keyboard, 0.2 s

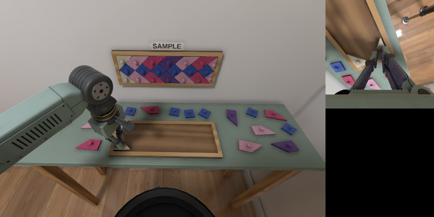R -150 463 275, 3 100 2, -45 3 -89, 10. Base. Camera 510, 0 74 67, 100 0 0

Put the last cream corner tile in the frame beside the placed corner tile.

> a1 f7 x10
